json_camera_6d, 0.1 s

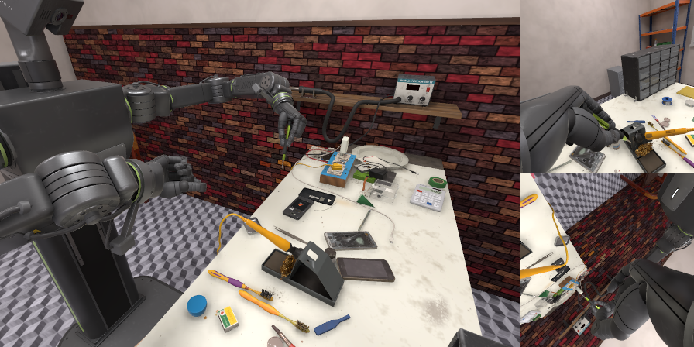R -102 18 472, 89 1 47, -46 -15 88, 16, tips 14 20 91, 14 59 92, 5 37 62, -8 34 56, -18 33 50. L 71 -82 686, -21 97 -9, -76 -11 64, 0, tips 13 -29 104, 14 -46 106, 5 -38 53, -8 -34 48, -17 -32 45. Camera 558, 0 -88 -48
{"right": {"position": [-0.102, 0.018, 0.472], "rotation": [-0.083, 0.988, 0.128, -0.458, -0.152, 0.876], "gripper": 0.016, "thumb": [0.014, 0.020, 0.091], "index": [0.014, 0.059, 0.092], "middle": [0.005, 0.037, 0.062], "ring": [-0.008, 0.034, 0.056], "little": [-0.018, 0.033, 0.050]}, "left": {"position": [0.071, -0.082, 0.686], "rotation": [-0.613, -0.202, -0.764, -0.762, -0.106, 0.639], "gripper": 0.000, "thumb": [0.013, -0.029, 0.104], "index": [0.014, -0.046, 0.106], "middle": [0.005, -0.038, 0.053], "ring": [-0.008, -0.034, 0.048], "little": [-0.017, -0.032, 0.045]}}

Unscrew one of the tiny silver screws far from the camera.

{"right": {"position": [-0.102, 0.018, 0.472], "rotation": [-0.083, 0.988, 0.128, -0.458, -0.152, 0.876], "gripper": 0.015, "thumb": [0.014, 0.019, 0.091], "index": [0.015, 0.059, 0.092], "middle": [0.005, 0.036, 0.062], "ring": [-0.008, 0.034, 0.055], "little": [-0.018, 0.033, 0.050]}, "left": {"position": [0.090, -0.073, 0.743], "rotation": [-0.491, -0.064, -0.869, -0.863, -0.097, 0.495], "gripper": 0.000, "thumb": [0.016, -0.049, 0.096], "index": [0.018, -0.025, 0.096], "middle": [0.005, -0.038, 0.053], "ring": [-0.008, -0.034, 0.048], "little": [-0.017, -0.032, 0.045]}}
